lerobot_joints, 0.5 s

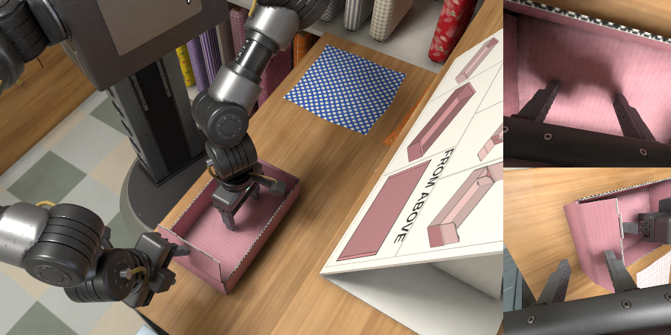R joints 100 45 -106 90 -65 33 123, 533 -266 109, -14 48 -87, -25 83 50, 49. L joints 104 -18 -125 81 -53 18 -152, 478 -79 15, 1 0 -100, 29 -96 0, 78. Torso joints 627. Base. Camera 908 -316 887, -48 30 -83, 63 78 -8
{"right_j1.pos": 100.2, "right_j2.pos": 45.2, "right_j3.pos": -106.4, "right_j4.pos": 89.8, "right_j5.pos": -65.0, "right_j6.pos": 33.4, "right_j7.pos": 123.1, "right_grip.pos": 45, "left_j1.pos": 103.7, "left_j2.pos": -17.8, "left_j3.pos": -125.0, "left_j4.pos": 81.1, "left_j5.pos": -52.9, "left_j6.pos": 18.3, "left_j7.pos": -152.3, "left_grip.pos": 71, "t1.pos": 627.3, "forward.pos": 0.0, "left.pos": 0.0, "turn_left.pos": 0.0}

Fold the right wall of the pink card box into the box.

{"right_j1.pos": 98.8, "right_j2.pos": 44.5, "right_j3.pos": -105.1, "right_j4.pos": 91.5, "right_j5.pos": -63.8, "right_j6.pos": 31.6, "right_j7.pos": 125.7, "right_grip.pos": 51, "left_j1.pos": 102.4, "left_j2.pos": -17.9, "left_j3.pos": -125.9, "left_j4.pos": 80.5, "left_j5.pos": -52.3, "left_j6.pos": 17.7, "left_j7.pos": -152.7, "left_grip.pos": 74, "t1.pos": 626.3, "forward.pos": 0.1, "left.pos": 0.0, "turn_left.pos": 0.0}
